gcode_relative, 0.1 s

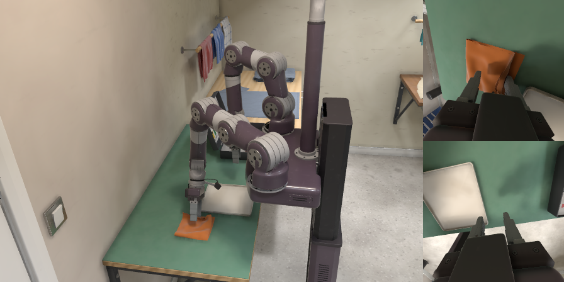R 256 -284 140, 0 0 -100, 4 -100 0, 43. L 373 34 34, -1 43 -90, 3 -90 -43, 55. Base. Camera -45 1204 1040, 24 -85 -47, -97 -24 -6

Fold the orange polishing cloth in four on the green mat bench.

T2 G91 G1 X-0.1 Y-0.3 Z0.7 A-0.7 B0.0 C-0.1 S55.0
